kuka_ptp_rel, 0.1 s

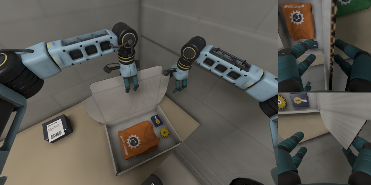R joints 79 48 -73 97 77 -89 28, 545 -207 270, 20 6 -98, 93 31 21, 80, tips 18 -48 131, 19 48 131, -19 48 131, -19 -48 131. L joints 99 16 -90 81 -82 94 83, 496 23 315, 0 0 -100, 95 31 0, 37, tips 18 26 131, 19 -27 131, -19 -28 131, -19 27 131. Torso joints 781. Base. Head -3 49. Camera 133 -5 678, 66 -3 -75, -5 -100 0

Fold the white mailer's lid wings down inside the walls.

R: GRIP(80.2)
L: GRIP(24.2)
L: SET_thumb({thumb_x 0.0, thumb_y 3.4, thumb_z 0.1})
L: SET_index({index_x 0.0, index_y -4.0, index_z 0.1})
L: SET_middle({middle_x 0.0, middle_y -4.0, middle_z 0.1})
L: SET_ring({ring_x 0.0, ring_y 4.0, ring_z 0.1})
